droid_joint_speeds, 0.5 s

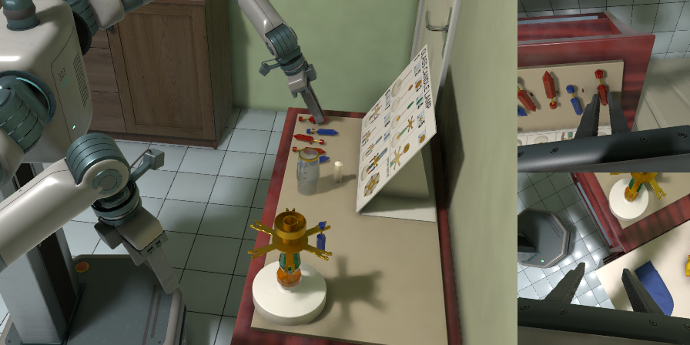R joints 115 95 -88 122 -74 102 -14, 387 -508 245, 14 15 -98, 71 -71 -1, 75. L joints 102 43 -121 101 69 -52 -115, 714 269 35, 42 -2 -91, 6 100 1, 17. Torso joints 643. Camera 592 -1168 988, -3 78 -63, 100 2 -2

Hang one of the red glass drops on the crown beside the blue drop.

[0.00, 0.00, 0.01, -0.01, 0.01, 0.01, 0.00, 0.41, 0.16, 0.06, 0.20, 0.09, 0.38, 0.00, 0.38, 0.89, -0.004]
